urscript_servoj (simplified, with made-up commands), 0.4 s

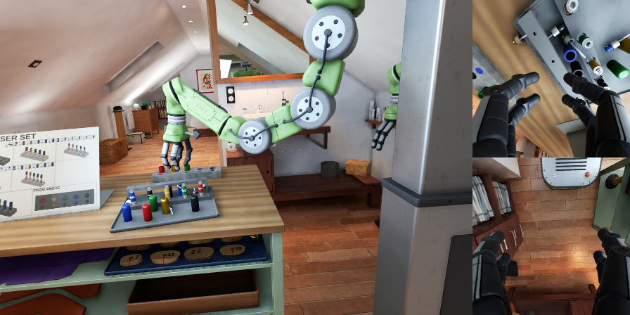R joints -9 -57 95 79 108 162 26, 356 -155 128, 0 0 -100, 0 100 0, 126, tips 18 -74 147, 18 74 147, -18 74 147, -18 -74 147. L joints 62 14 39 70 63 -147 -26, 330 651 122, 12 14 -98, -91 41 -6, 33, tips 18 24 146, 18 -25 146, -18 -24 147, -18 25 147. Torso joints 725. Base. Camera -585 448 369, 97 -1 -25, -3 -100 -7
right: servoj([-0.1494, -0.9962, 1.6631, 1.3837, 1.8816, 2.8234, 0.4601])
right: rq_move(0)
right: set_thumb([0.018, -0.074, 0.147])
right: set_index([0.018, 0.074, 0.147])
right: set_middle([-0.018, 0.074, 0.147])
right: set_ring([-0.018, -0.074, 0.147])
left: servoj([1.0905, 0.2389, 0.6785, 1.2263, 1.0932, -2.5720, -0.4468])
left: rq_move(188)
left: set_thumb([0.018, 0.024, 0.146])
left: set_index([0.018, -0.025, 0.146])
left: set_middle([-0.018, -0.024, 0.147])
left: set_ring([-0.018, 0.025, 0.147])
set_torso([0.725])
set_base([0.000, 0.000, 0.0000])

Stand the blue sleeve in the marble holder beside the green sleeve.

left: servoj([1.1407, 0.2011, 0.7390, 1.1641, 1.2827, -2.8296, -0.8211])
left: set_thumb([0.018, 0.025, 0.146])
left: set_index([0.018, -0.024, 0.146])
left: set_middle([-0.018, -0.025, 0.147])
